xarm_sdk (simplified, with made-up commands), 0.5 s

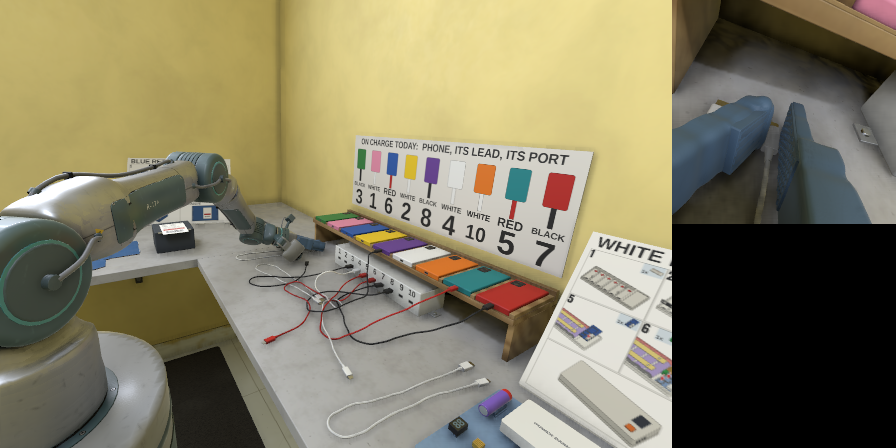R 489 722 18, 94 17 -31, 21 -97 12, 10. Base. Camera 303 -360 426, 21 94 -28, 98 -20 4
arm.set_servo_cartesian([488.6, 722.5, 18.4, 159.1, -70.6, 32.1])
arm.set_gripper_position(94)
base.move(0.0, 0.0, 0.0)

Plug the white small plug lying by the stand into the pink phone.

arm.set_servo_cartesian([489.1, 720.9, 33.0, 158.5, -70.3, 32.7])
arm.set_gripper_position(73)
